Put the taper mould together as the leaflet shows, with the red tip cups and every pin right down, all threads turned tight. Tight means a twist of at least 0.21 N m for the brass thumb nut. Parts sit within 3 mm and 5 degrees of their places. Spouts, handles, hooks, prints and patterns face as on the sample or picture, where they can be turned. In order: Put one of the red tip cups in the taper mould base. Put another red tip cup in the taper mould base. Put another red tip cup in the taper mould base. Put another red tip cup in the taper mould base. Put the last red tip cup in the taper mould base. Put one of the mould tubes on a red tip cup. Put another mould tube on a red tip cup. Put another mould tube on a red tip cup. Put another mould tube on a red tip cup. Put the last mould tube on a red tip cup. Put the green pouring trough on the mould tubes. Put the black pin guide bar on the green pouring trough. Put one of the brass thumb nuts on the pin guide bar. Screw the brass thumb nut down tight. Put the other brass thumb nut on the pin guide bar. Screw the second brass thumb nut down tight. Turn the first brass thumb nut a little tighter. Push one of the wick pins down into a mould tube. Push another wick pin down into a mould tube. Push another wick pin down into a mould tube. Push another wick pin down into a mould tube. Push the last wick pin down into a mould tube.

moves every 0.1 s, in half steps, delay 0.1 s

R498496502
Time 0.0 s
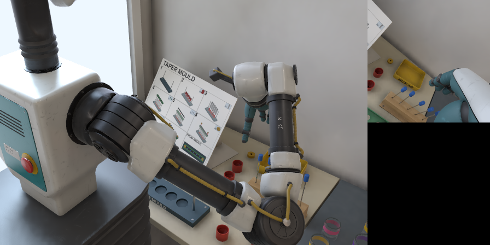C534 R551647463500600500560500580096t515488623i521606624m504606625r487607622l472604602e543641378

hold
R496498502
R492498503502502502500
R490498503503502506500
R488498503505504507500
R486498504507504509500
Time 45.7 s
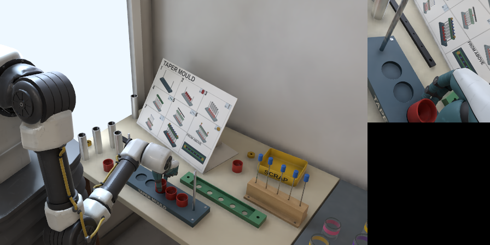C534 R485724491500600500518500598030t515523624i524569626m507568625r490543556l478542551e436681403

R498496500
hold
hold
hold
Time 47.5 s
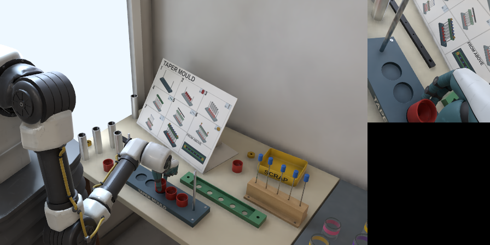C534 R485723491500600500518500598030t515523624i524569626m507568625r490543556l478542551e436680403

R498510502
R498510502
hold
hold
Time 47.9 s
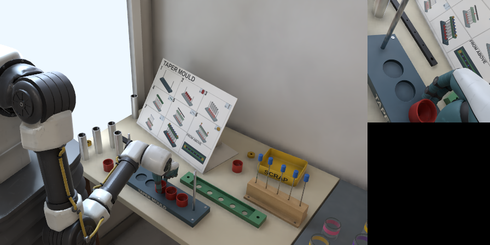C534 R485725491500600500518500598030t515523624i524569626m507568625r490543556l478542551e436681403

R498498502
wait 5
R500498500t501507499i499496499m500497499
Rt500501500i500499500m500499500
Rt500498500i500502500m500502500
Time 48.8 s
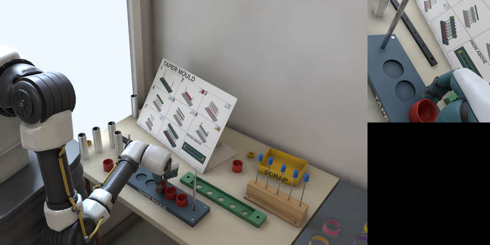C534 R485725491500600500518500598031t515522624i524569626m507568626r490543556l478542551e436681403

R498498502t500496500i500504500m500504500
Rt500493500i500509500m500510500r500499501l500499501
Ri500507500m500508500r500499502l500500503
Rt500498500i500504500r500498506l500499504
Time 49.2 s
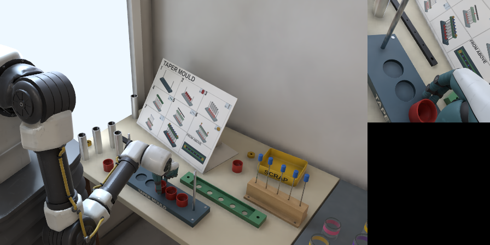C534 R485725491500600500518500598046t515516624i524577626m507577626r490542557l478541552e436681403

Rr500499504l501497504
Ri500499500l501498505
Rr500498503
Rm500499500r500498503
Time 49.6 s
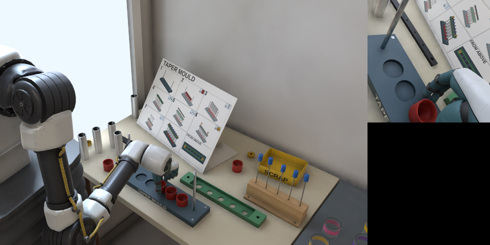C534 R485725491500600500518500598046t515516624i524577626m507578626r490540562l478539558e436681403

Rr500499503l501500502
hold
R498496500r500501501
R502480502500502500500r500501501
R508460501500504500500t500497500i499503500m500503500r500501501
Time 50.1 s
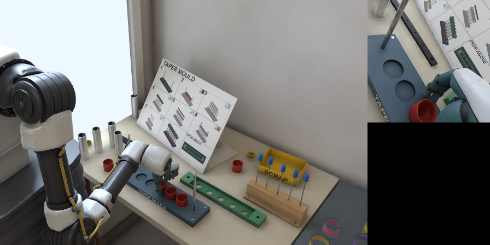C534 R485725491500600500518500598046t515516624i524577626m507577626r490540565l479539560e436681403

R537448504500512500500t500496500i499504500m500504500
R571450504500524500500r500500501
R601458507498532500500
R614466509498536500500
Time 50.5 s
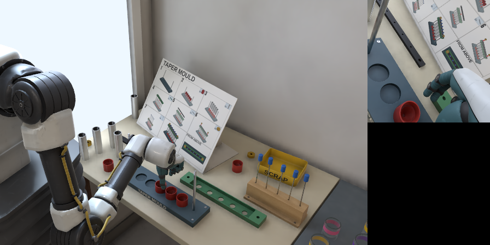C534 R494716491500600500528500596053t515513624i523581626m507581626r490540566l479539560e447679403

R616476515500538500500
R617484521500538498500
R614490531500538498500
R609494542500538498500
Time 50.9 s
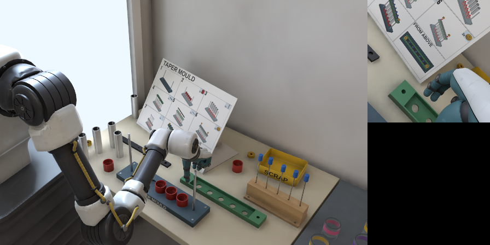C534 R517712494499600500551500586053t515512624i523581626m507581626r490540566l479539560e461676410

R603498557500538498500
R596502570500538498500
R591508578500538498500
R583516579500536498500
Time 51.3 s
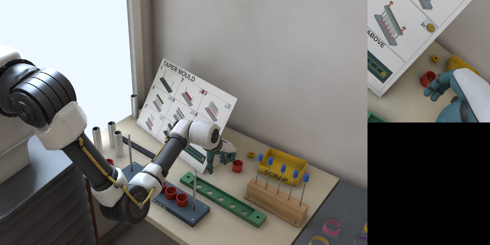C534 R537713505499600500571501571053t515512624i523581626m507581626r490540566l479539560e468673431

R571524574500534498500
R558528566500530498500
R540526552500522498500
R526518537500516498500
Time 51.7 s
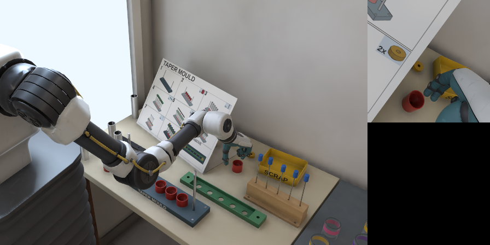C534 R551718518499600500584501554053t515512624i523581626m507581626r490540566l479539560e472665452

R510510521
R501502508
R496498500500500498500
hold
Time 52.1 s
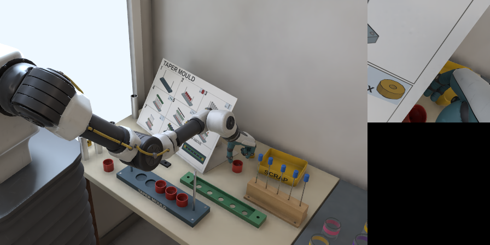C534 R554720522499600500587501549053t515512624i523581626m507581626r490540566l479539560e473662457

hold
R498510500
R498524498
R498532498
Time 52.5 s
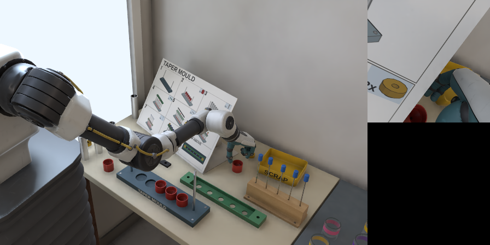C534 R554721522500600500587500549053t515512624i523581626m507581626r490540566l479539560e473661458

R498528498t500501500m500499500
R496524500t500506499i500498499m500497499r500500499l500500499
R496520498t500503500i500497500m500498500r500501500
R496510498t500504500i500498500m500498500
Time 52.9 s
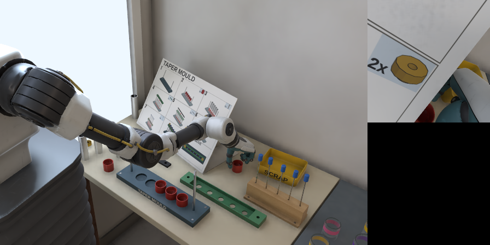C534 R554728522500600500587500549049t515516624i523580625m507579625r490540566l479539560e473660460

Rt500499500r500500501
Rt500499500
Rt500505500i501494500m500494500
Rt500511500i501488500m500488500l500500501
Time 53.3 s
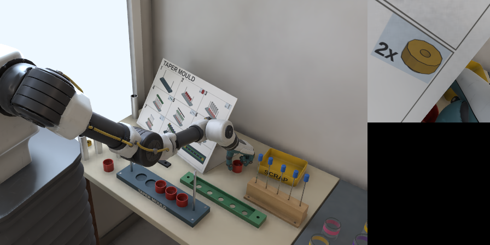C534 R554729522500600500587500549045t515517624i523577626m507577625r490540566l479539559e473660460

Rt500511500i500488500m500488500
Rt500509500i500494500m500494500
Rt500501499i499499499m500498499
Rt501506498i499497499m499497498r500500498l500500498
